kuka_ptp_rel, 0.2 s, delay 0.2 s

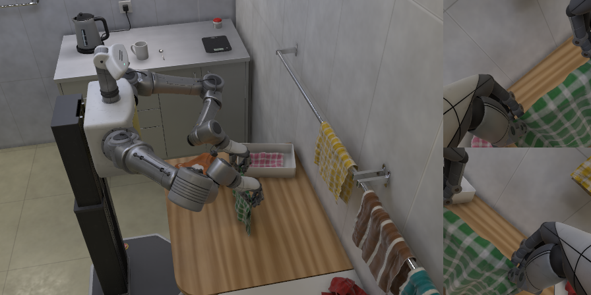R joints 94 82 -130 140 14 -51 108, 518 -275 181, 4 0 -100, 100 8 4, 0, tips 18 48 133, 25 63 135, 7 61 135, -11 59 130. L joints 74 23 -83 122 35 -100 107, 518 -94 181, 3 0 -100, -100 9 -3, 0, tips 18 -47 132, 26 -61 135, 6 -60 134, -12 -54 130. Torso joints 763. Base. Camera 240 -1406 1400, 12 76 -63, 98 -18 -3

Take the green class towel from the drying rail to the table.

R: PTP_REL {A1 -0.75, A2 -1.31, A3 2.44, A4 -2.81, A5 4.58, A6 1.68, A7 -2.90}
L: PTP_REL {A1 -0.02, A2 0.49, A3 0.79, A4 -2.92, A5 1.42, A6 2.90, A7 -2.29}
SET_torso({t1 -1.2})
